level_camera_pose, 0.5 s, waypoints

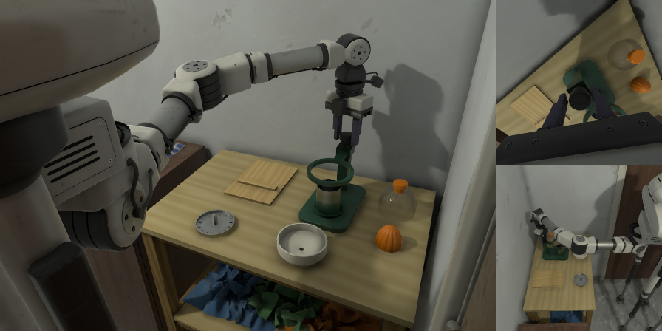R 227 422 848, 1 100 0, 61 0 -79, 45. Base. Camera 593, -3 50 87, 100 7 0
R557605462501600500561500421045 B500500500

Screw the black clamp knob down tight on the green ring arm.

R557605462501600500598499521045
